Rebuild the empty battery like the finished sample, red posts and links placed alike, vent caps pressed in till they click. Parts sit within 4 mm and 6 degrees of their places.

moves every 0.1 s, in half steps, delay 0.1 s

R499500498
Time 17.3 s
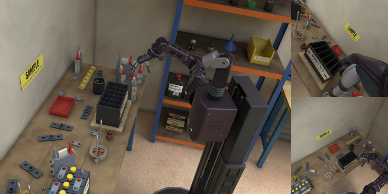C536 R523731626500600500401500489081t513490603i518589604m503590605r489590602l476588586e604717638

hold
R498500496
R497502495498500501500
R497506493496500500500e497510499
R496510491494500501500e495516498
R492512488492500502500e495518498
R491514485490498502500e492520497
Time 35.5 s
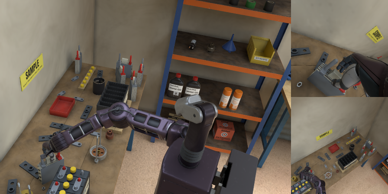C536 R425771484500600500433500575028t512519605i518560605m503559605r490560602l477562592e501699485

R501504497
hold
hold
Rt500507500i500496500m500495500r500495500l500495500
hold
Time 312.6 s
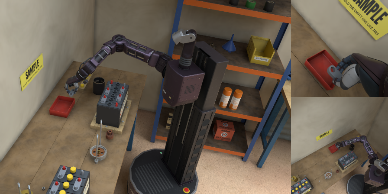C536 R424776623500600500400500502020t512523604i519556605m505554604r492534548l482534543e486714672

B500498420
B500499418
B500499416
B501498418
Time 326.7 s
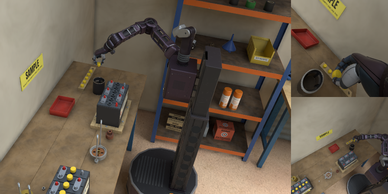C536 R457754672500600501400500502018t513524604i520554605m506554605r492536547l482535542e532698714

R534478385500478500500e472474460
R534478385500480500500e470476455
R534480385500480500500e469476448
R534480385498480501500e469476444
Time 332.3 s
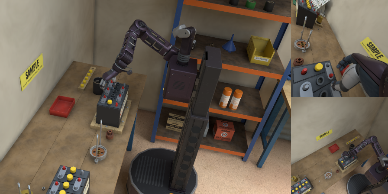C536 R478746599500600500410500456037t512515604i520564605m506564606r492534555l482532550e513687673

R461508615502516499500
R463510615502516499500e527516582
R463514615502516499500e531516576
R462514613501516502500e531522571
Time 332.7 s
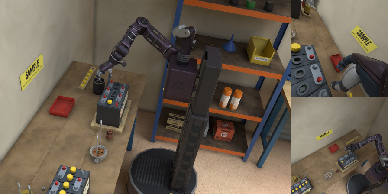C536 R471748622501600500406500465037t512515604i520564605m506564606r492533555l482532550e517689690

R461516615501516502500e531526567
R463518615502516499500e532526563
R463520615502516499500e533526555
R462520613502516499500e529528548
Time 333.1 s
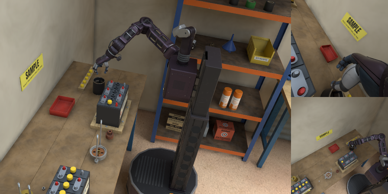C536 R463751645501600500403501476037t512515604i520564605m506564606r492533555l482532550e524694704

R462522613501516502500e530528545
R463524610501516502500e525528539
R464526612501516502500e520532533
R464528612500516500500e517530527
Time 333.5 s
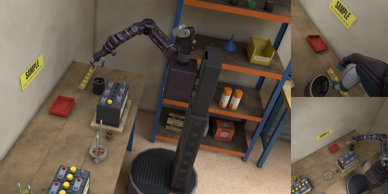C536 R455756667500600500401500486037t512515604i520564605m506564606r492533555l482532550e529699713

R462530613500516500500
R463534610502516499500
R463538610503516501500
R464542607501516502500
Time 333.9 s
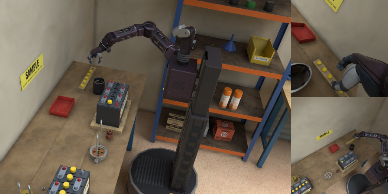C536 R448762690501600500400501497037t512515604i520564605m506564606r492533555l482532550e532706717

R465550605501518502500
R468556597501516502500e484540494
R473566583503516501500e479542488
R478570566503514501500e475548485
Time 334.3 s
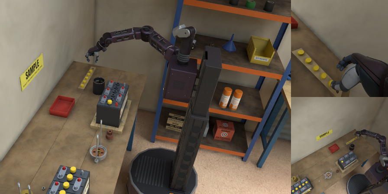C536 R441773710501600499400501507037t512515604i520564605m506564606r492533555l482532550e530714718

R485566543501512502500e481546487
R492556521501508502500e486534489
R498538505
R499522498
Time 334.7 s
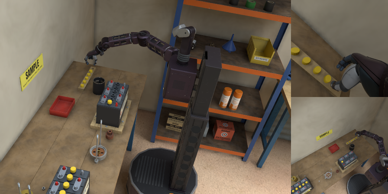C536 R438785718501600500401501514037t512515604i520564605m506564606r492533555l482532550e526722715

R501508497
R501502497
R501500497
hold
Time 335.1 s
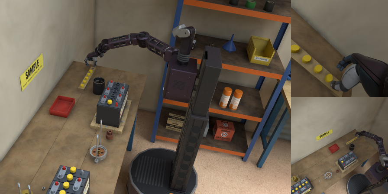C536 R438787718500600500401500515037t512515604i520564605m506564606r492533555l482532550e525723714

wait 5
R503496496
hold
hold
hold
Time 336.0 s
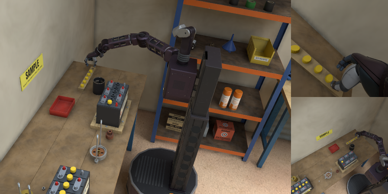C536 R438787718500600500401500515037t512515604i520564605m506564606r492533555l482532550e525723714

R503514496
R503530496
R502544495
R501544497
R501538497
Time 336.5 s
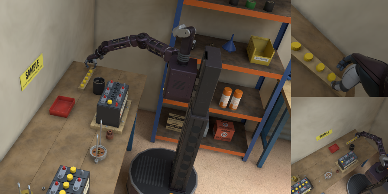C536 R438792718500600500401500515037t512515604i520564605m506564606r492533555l482532550e525726714

R502528499
R503516496
hold
hold
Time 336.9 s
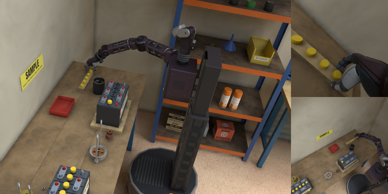C536 R438798718500600500401500514037t512515604i519564605m506564606r492533555l482532550e524730712

hold
Rt500512500i500488500m500487500
hold
Rt500511500i500488500m500490500
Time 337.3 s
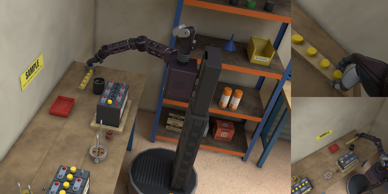C536 R438798718500600500401500515028t512519604i520559606m506561607r492533555l482532550e524730712

R504500498t500503500m499500498
Rt501503499i500498499m499493497
Rt501509497i499496498m499489496r500501498l500501498
Rt502514495i499493497m499487496r500500497l501500498
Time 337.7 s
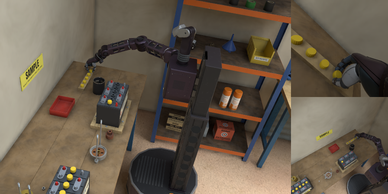C536 R438798718500600500401500514021t512523605i520554606m505560606r492533555l482532550e524730712

Rt502513496
R504498498r500500498l501500498
R504492498t501511497r500500498
R501482497t501510497m500494498r500500498l500500498
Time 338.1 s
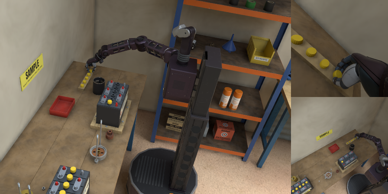C536 R438798718500600500401500514017t513525604i520553605m504555605r492534552l483533547e524730712

R501472497r500500498l500500498
R503460496t501511497r500500498
R504442494500496500500t501512497r500500498l500500498e512464512
R508424483500490500500e516454515
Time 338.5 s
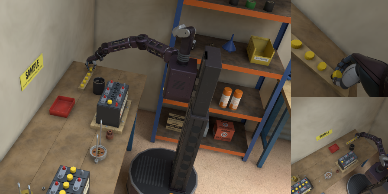C536 R438793718500600500401500514017t513524604i520553605m505555605r492534550l482533545e525728714

R512406465500486500500m501493498r500501498l500501499e522444518
R521404446500486500500t501513496i499493498l500501499e527444520
R528406427500484500500e528444518
R534418413500484500500r499501499l500501499e526444512
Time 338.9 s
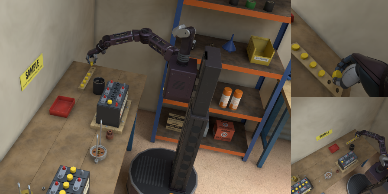C536 R441776711500600500400500506017t512524604i520553605m506555606r492534548l482534544e528717717

R536430403499484498500
R540440397499484498500
R541446390499482498500
R543454389500484500500
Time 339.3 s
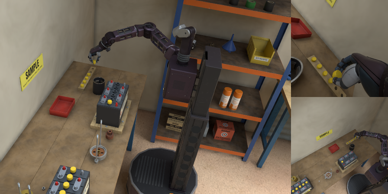C536 R448762692500600501400500495017t512524604i521553605m506555606r491535547l482535543e532708718

R542460387500484500500e499466487
R543464385497484499500e491464480
R542466383497482499500
R543470385499484498500
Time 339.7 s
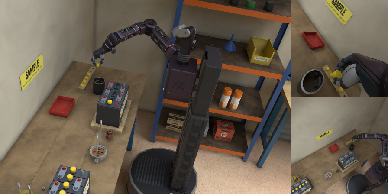C536 R456755671500600500401500484017t512524604i521553605m506555606r491535547l482535543e532701716

R543470385500484500500
R543472385500484500500t502513496i498493498m499492497r500501500e476468458
R543476385499484498500e473466453
R543478385499484498500e471468447
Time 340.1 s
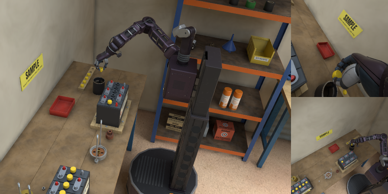C536 R464749649499600500404500474017t512524604i520553605m505555606r491535547l482535543e528695710

R544478382500482500500e470470441
R543480385500484500500e470472437
R545482384500484500500e470474430
R545486384500484500500e471474425
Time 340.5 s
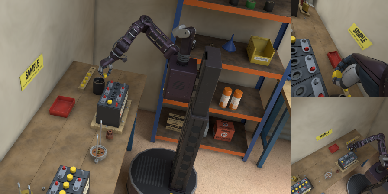C536 R472745627500600500407500463017t513524604i520553605m505555606r491536547l482535543e522689698

R544488382500484500500e473478420
R542492387497484499500e475484419
R538500398497486499500
R532510417498488501500
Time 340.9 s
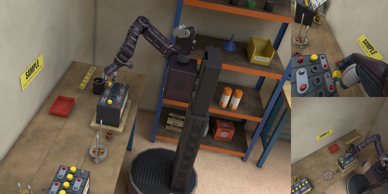C536 R481743605500600500411500454017t513524604i520553605m505555606r491536547l482535543e517684682

R523524441500490500500
R514528465500492500500
R506526484
R502518495
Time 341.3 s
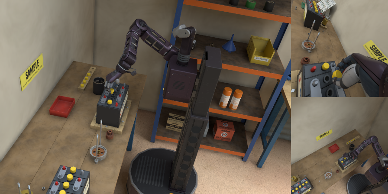C536 R485748594500600500414500448017t513524604i520553605m505555606r491536547l482535543e513685672

R502512499
R502508499
R502506499
hold
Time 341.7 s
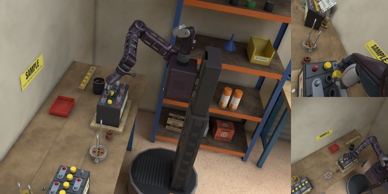C536 R485750594500600500415500448017t513524604i520553605m505555606r491536547l482535543e512687671

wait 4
R500502500
hold
hold
hold
